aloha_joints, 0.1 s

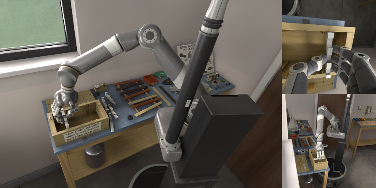R joints -48 48 40 85 -43 54 -34, 204 661 123, -9 22 -97, -38 90 23, 9, tips 0 -17 175, 30 15 178, 0 15 178, -30 15 178. Torso joints 820. Base. Camera -500 416 866, 75 -17 -63, -13 -99 11
[-0.837, 0.834, 0.704, 1.490, -0.757, 0.948, -0.586, 0.06, 0.000, -0.017, 0.175, 0.030, 0.015, 0.178, 0.000, 0.015, 0.178, -0.030, 0.015, 0.178, 0.820, 0.000, 0.000, 0.000]

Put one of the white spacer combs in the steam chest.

[-0.839, 0.838, 0.701, 1.496, -0.757, 0.935, -0.579, 0.00, 0.000, -0.006, 0.171, 0.030, 0.009, 0.175, 0.000, 0.010, 0.176, -0.030, 0.009, 0.175, 0.820, 0.000, 0.000, 0.000]
